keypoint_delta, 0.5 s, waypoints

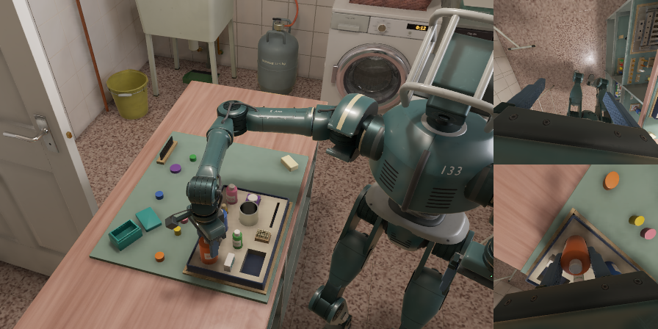R -106 935 699, 0 100 0, -58 0 82, 46. L 429 746 429, 0 100 0, -81 0 59, 110. Base. Camera 1024, 0 68 73, 100 1 0

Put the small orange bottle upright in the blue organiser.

R500512500497500504503500495 L500500500
